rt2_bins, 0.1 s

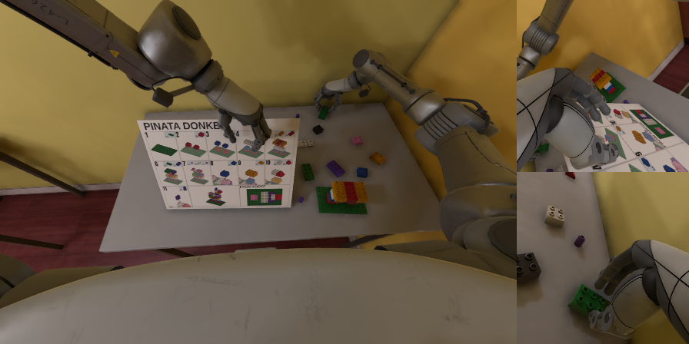R 755 -349 34, 0 0 -100, 50 87 0, 31, tips 15 28 133, 25 75 135, 7 76 134, -11 43 71. L 415 9 255, 0 0 -100, 31 95 0, 42, tips 14 -22 134, 26 -80 135, 7 -80 135, -11 -43 71. Base. Camera 123 -6 614, 49 -3 -87, -7 -100 0

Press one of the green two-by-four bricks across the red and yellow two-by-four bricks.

0 128 128 126 128 128 128 179 127 119 130 128 132 129 128 132 129 128 128 129 128 128 128 128 128 128 151 128 128 128 128 128 128 128 128 128 128 128 128 128 128 128
